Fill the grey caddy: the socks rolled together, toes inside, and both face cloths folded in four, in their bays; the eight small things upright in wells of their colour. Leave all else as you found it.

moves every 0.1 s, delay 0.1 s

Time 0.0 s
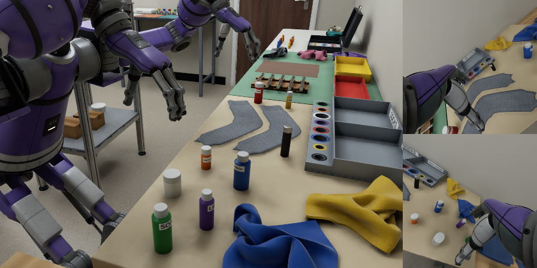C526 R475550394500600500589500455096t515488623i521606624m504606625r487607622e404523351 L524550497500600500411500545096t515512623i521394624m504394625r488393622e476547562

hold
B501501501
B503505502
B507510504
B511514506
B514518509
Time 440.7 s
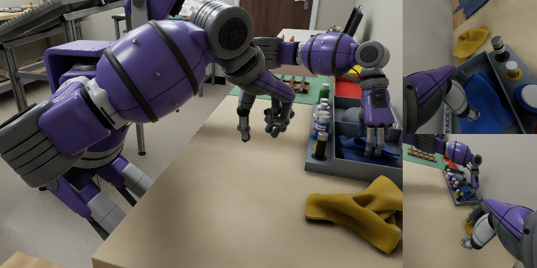C526 R524559384496600508590500543041t515519625i524574625m506574625r490540566e443546349 L607594440513598516508483598062t515492624i524414626m506414626r490460566e548549500

L496491491492500498500
L496485492492500498500
L496482495493501499500e502493513
L497481497494500499500e502493512
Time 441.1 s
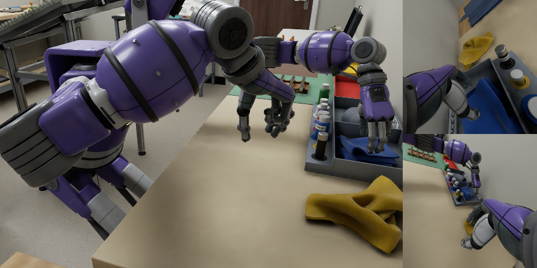C526 R524559384496600508590500543041t515519625i524574625m506574625r490540566e443546349 L605589436515599506508492599062t515492624i524414626m506414626r490460566e549550505

L497481499495499499500
L496481501495500499500
L496480504496499499500
L496480507496498500500
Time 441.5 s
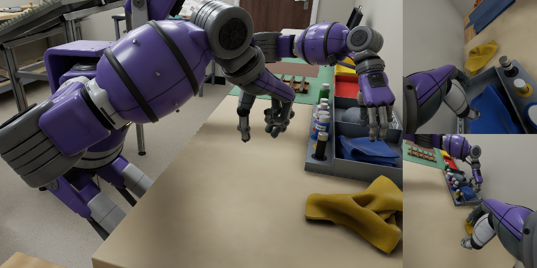C526 R524559384496600508590500543041t515519625i524574625m506574625r490540566e443546349 L604580436518598499507500600062t515492624i524414626m506414626r490460566e550547512

L496481508497497501500
L496482508497497501500
L496483508497497500500
L497484508497497500500
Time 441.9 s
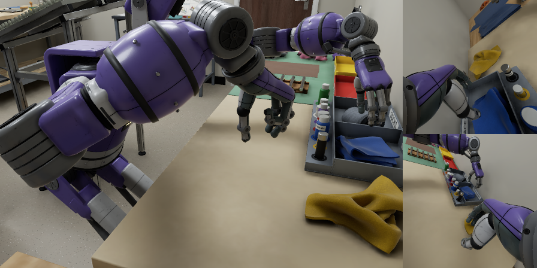C526 R524559384496600508590500543041t515519625i524574625m506574625r490540566e443546349 L602571439517598494503505600062t515492624i524414626m506414626r490460566e550545519

L498487507498498500500
L498490505498499500500
L498493503499499500500
L499496502
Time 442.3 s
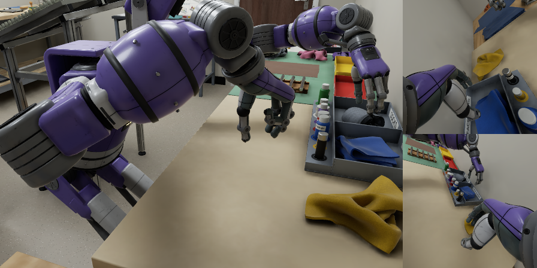C526 R524559384496600508590500543041t515519625i524574625m506574625r490540566e443546349 L601567442518598492500508600062t515492624i524414626m506414626r490460566e550544522

L500498501
hold
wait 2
L499503500500500501500
L499506500500501502500e500499500
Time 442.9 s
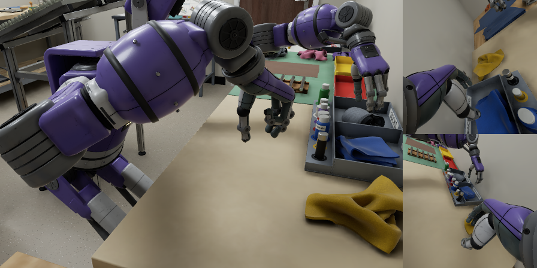C526 R524559384496600508590500543041t515519625i524574625m506574625r490540566e443546349 L601566442517598492500508600062t515492624i524414626m506414626r490460566e550544522

L499509500500501502500
L499511499501501503500
L498516498502502505500
L498518498502503505500
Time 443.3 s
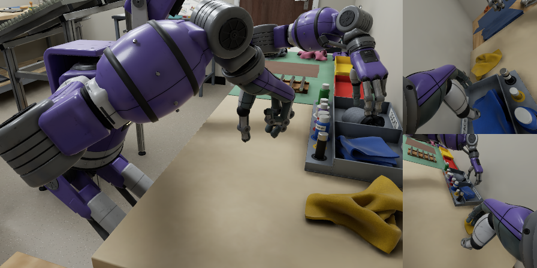C526 R524559384496600508590500543041t515519625i524574625m506574625r490540566e443545349 L600570442514599493501507600062t515492624i524414626m506414626r490460566e550544522

L498521498502503505500
L498522498502503505500
L498522498501503506500
L498522498501503505500
